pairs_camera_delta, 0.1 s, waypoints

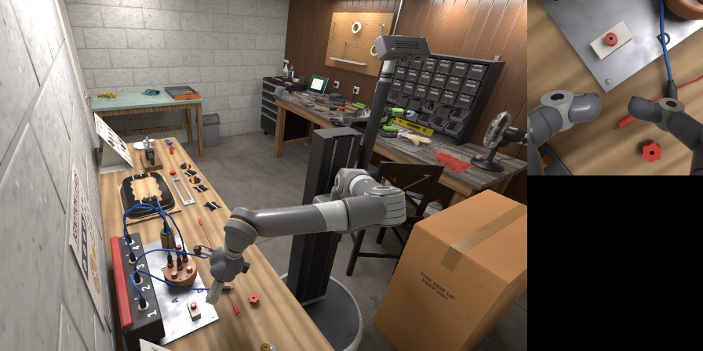R -154 355 851, -37 80 48, 13 -46 88, 23, tips 0 -25 158, 30 125 157, 0 22 160, -30 124 157. Base. Camera 867, 5 -87 -49

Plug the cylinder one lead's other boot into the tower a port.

position x=+9 y=-8 z=+20 rotation rx=+1.1 ry=+1.5 rz=-5.8 grip=+1 thumb thumb_x=+0 thumb_y=+0 thumb_z=+0 index index_x=+0 index_y=+0 index_z=+1 middle middle_x=+0 middle_y=+0 middle_z=+0 ring ring_x=+0 ring_y=+0 ring_z=+1 | base forward=+1 left=+0 turn_left=+0.0
